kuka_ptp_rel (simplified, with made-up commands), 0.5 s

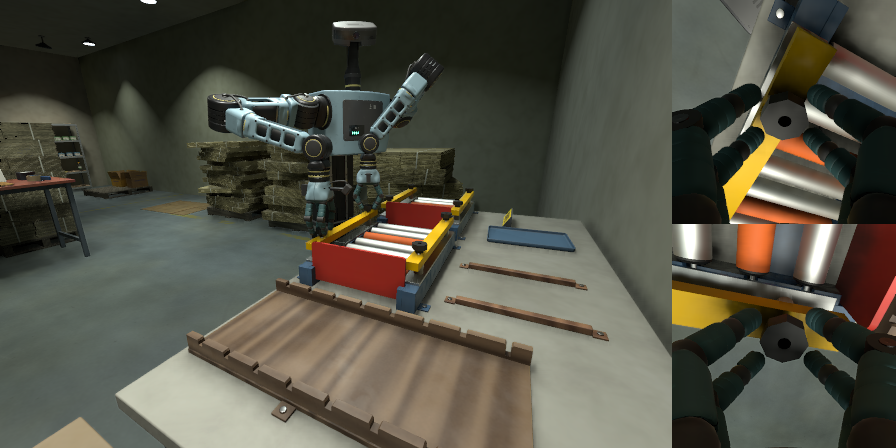R joints 60 90 -82 126 -104 72 -87, 341 -354 129, 0 0 -100, 59 -81 0, 30, tips 19 -23 131, 19 23 131, -19 24 131, -19 -23 131. L joints 121 -19 -123 118 -77 40 172, 212 -65 128, 0 0 -100, 64 76 0, 31, tips 19 24 131, 19 -24 131, -19 -23 131, -19 23 131. Torso joints 879. Base. Camera 1033 -791 379, -78 55 -28, 58 81 -3

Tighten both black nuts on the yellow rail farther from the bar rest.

R: PTP_REL {A1 -1.63, A2 -0.16, A3 1.63, A4 -0.21, A5 0.12, A6 0.17, A7 -53.16}
R: GRIP(30.3)
L: PTP_REL {A1 -1.12, A2 0.41, A3 0.23, A4 -0.43, A5 -0.22, A6 1.21, A7 -1.53}
L: GRIP(30.8)
